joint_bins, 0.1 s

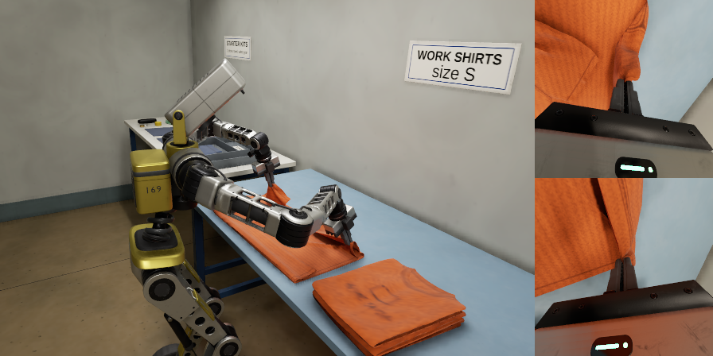R joints 71 51 -78 98 -120 68 -58, 550 -243 66, 45 4 -89, 85 29 44, 2. L joints 94 55 -96 118 73 -81 -19, 449 221 121, 30 6 -95, 94 11 31, 3. Torso joints 373. Base. Camera -159 -1246 724, 35 87 -34, 93 -37 2

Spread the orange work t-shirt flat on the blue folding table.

125 131 127 133 123 123 127 0 124 131 125 136 119 131 133 0 128 128 128 128
